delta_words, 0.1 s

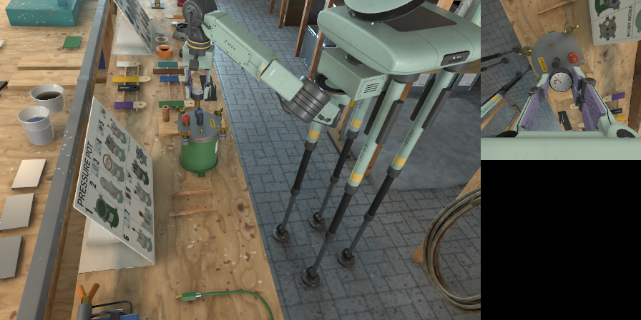R -72 601 952, -1 100 0, -99 -1 10, 38. Base. Camera 879, 7 67 73, 100 -10 0

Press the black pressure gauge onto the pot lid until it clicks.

R right 16 down 13 near 43 ccw 12 tipright 1 close 9
